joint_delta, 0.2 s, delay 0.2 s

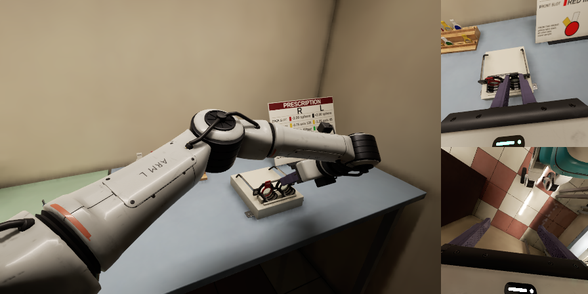R joints -13 134 44 104 138 -99 41, 346 -273 318, 0 0 -100, 0 100 0, 128. L joints 98 15 -112 54 -115 92 107, 671 315 100, 26 65 -71, 93 -38 0, 24. Torso joints 356. Base. Head 46 26. Camera 134 66 477, 63 65 -43, 72 -70 0

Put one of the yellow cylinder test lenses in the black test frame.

R500501500500500500500500 L534513510513510523478500 B500500500
